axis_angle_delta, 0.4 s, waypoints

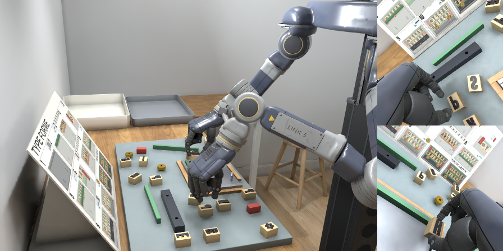R 472 -64 71, 20 0 -98, 98 1 20, 15, tips 15 27 124, 15 69 125, 6 45 63, -10 42 56, -22 41 51. L 520 191 79, -14 0 -99, -99 0 14, 10, tips 15 -29 125, 15 -64 125, 7 -44 74, -10 -40 66, -21 -39 59. Base. Camera 756 858 518, -25 -90 -35, -97 26 3

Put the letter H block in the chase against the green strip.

right position: 0.2 -0.3 -1.7; rotation: 0.24 -0.96 0.13 0.1; gripper: 0.0; thumb: 0.1 1.3 -0.3; index: 0.2 -1.2 -0.3; middle: 0.0 0.0 0.0; ring: 0.0 0.0 0.0; little: 0.0 0.0 0.0
left position: 0.0 0.0 0.0; gripper: 1.0; thumb: 0.0 0.0 0.0; index: 0.0 0.1 -0.1; middle: 0.0 0.0 0.0; ring: 0.0 0.0 0.0; little: 0.0 0.0 0.0
base: 0.0 0.0 0.0
